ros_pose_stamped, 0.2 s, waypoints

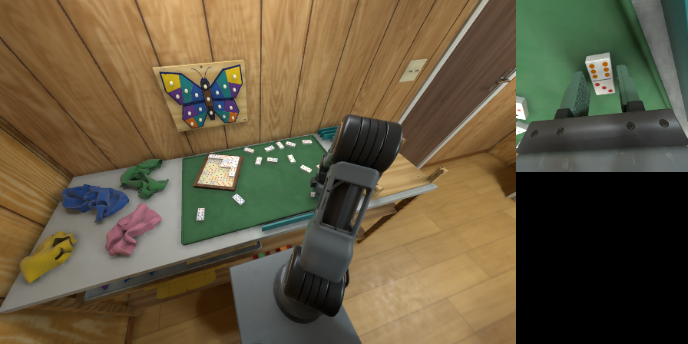R 375 -249 33, 0 -1 -100, -91 41 0, 38. Base. Camera 15 144 689, 64 -19 -75, -28 -96 0
pose: {position: {x: 0.3746, y: -0.2493, z: 0.0329}, orientation: {x: 0.542, y: -0.841, z: 0.003, w: 0.002}}
gripper: {position: 0.0377}
base: {forward: 0.0000, left: 0.0000, turn_left: 0.000}

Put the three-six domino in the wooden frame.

pose: {position: {x: 0.3746, y: -0.2493, z: 0.0289}, orientation: {x: 0.546, y: -0.838, z: 0.000, w: -0.001}}
gripper: {position: 0.0197}
